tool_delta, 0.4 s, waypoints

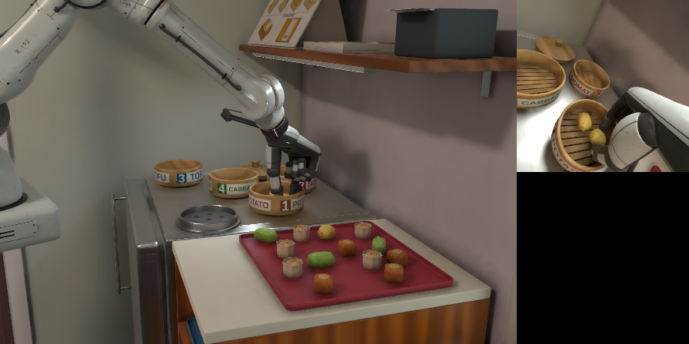R 71 393 1258, -1 100 0, 63 1 77, 18, tips 20 40 177, 22 96 178, 9 63 91, -14 60 82, -31 59 74. Base. Camera 440, 0 26 97, 100 0 0

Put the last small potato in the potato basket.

R500500500500500500504t501496500i500500500m500499507r500499506l500498505 B500500500
